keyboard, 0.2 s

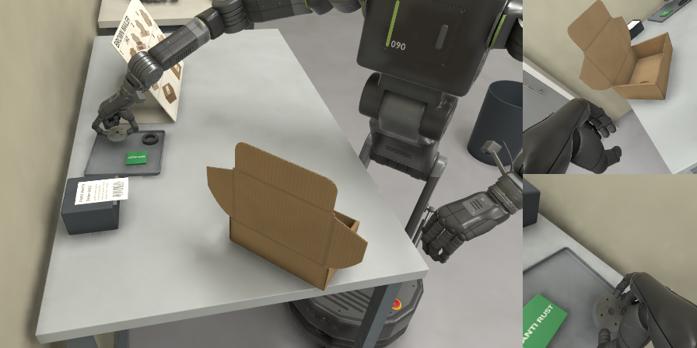R -385 717 988, 0 100 0, -98 0 -20, 32, tips 15 15 110, 16 79 110, 6 44 63, -10 42 56, -22 41 51. L 369 613 521, -10 99 -2, 97 11 21, 21, tips 15 -29 124, 21 -65 125, 4 -65 125, -12 -66 121, -27 -68 109. Base. Camera 1551, 3 65 76, 100 -4 0

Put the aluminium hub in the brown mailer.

R> d1 r1 x15 ring 0 1 -1
